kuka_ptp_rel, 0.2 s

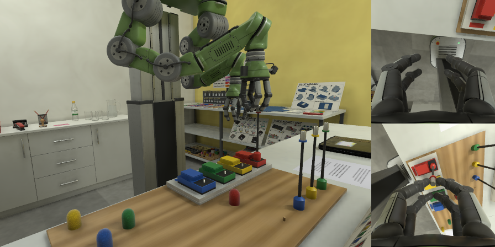R joints -33 -27 84 61 107 162 164, 394 3 985, 0 0 -100, 92 -40 0, 10, tips 18 -13 146, 18 14 146, -18 8 146, -18 -7 146. L joints -8 -66 52 124 55 -142 151, 221 180 916, 0 0 -100, -4 -100 0, 49, tips 18 33 147, 18 -32 147, -18 -32 147, -18 32 147. Torso joints 751. Base. Camera 727 -676 1057, -68 71 -17, 72 69 -3

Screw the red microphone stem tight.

R: PTP_REL {A1 0.28, A2 0.30, A3 2.02, A4 -3.56, A5 4.03, A6 -4.35, A7 -15.41}
R: GRIP(17.4)
R: SET_thumb({thumb_x 0.1, thumb_y -5.1, thumb_z 0.1})
R: SET_index({index_x 0.0, index_y 5.3, index_z 0.2})
R: SET_middle({middle_x 0.0, middle_y 7.0, middle_z 0.2})
R: SET_ring({ring_x 0.0, ring_y -6.6, ring_z 0.2})
L: GRIP(49.6)
